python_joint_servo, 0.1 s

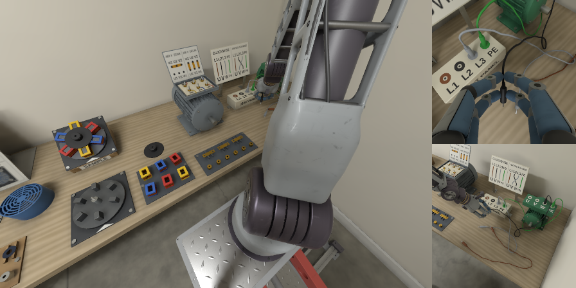R joints 45 27 121 -3 -2 93, 727 -431 99, 40 -40 -82, -71 -70 -1, 0, tips 19 -8 147, 18 8 147, -18 10 146, -18 -13 146. Torso joints 359. Base. Camera 294 148 525, 53 -35 -78, -55 -84 0
arm.servo_j([0.790, 0.465, 2.104, -0.049, -0.037, 1.628])
arm.gripper.move(0.000)
arm.move_thumb(0.019, -0.008, 0.147)
arm.move_index(0.018, 0.008, 0.147)
arm.move_middle(-0.018, 0.010, 0.146)
arm.move_ring(-0.018, -0.013, 0.146)
torso.move(0.359)
base.move(0.000, 0.000, 0.000)

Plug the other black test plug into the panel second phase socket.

arm.servo_j([0.755, 0.459, 2.171, -0.096, -0.249, 1.645])
arm.move_thumb(0.019, 0.004, 0.142)
arm.move_index(0.018, -0.011, 0.139)
arm.move_middle(-0.018, -0.005, 0.140)
arm.move_ring(-0.018, 0.002, 0.140)
